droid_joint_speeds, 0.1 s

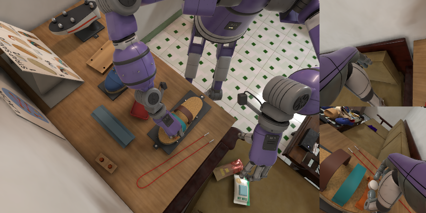R joints -35 132 18 104 3 11 88, 486 -228 64, 1 2 -100, 59 81 2, 16, tips 17 25 106, 17 68 108, 6 43 72, -10 40 64. L joints 110 14 -71 86 -132 93 -116, 598 -26 260, 0 0 -100, -100 0 0, 96, tips 15 12 123, 21 -106 124, 4 -106 125, -13 -107 122. Torso joints 431. Base. Camera 701 -291 814, -39 1 -92, -8 100 5

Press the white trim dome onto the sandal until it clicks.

[0.19, 0.04, -0.11, 0.07, 0.02, 0.04, 0.05, 0.83, 0.000, 0.000, 0.000, 0.000, 0.000, 0.000, 0.000, 0.000, 0.000, 0.000, 0.000, 0.012, 0.00, 0.00, 0.00, 0.00, 0.00, 0.00, 0.00, 0.00, 0.000, 0.000, 0.000, 0.000, 0.000, 0.000, 0.000, 0.000, 0.000, 0.000, 0.000, 0.000, 0.000, 0.000, 0.000, 0.00]
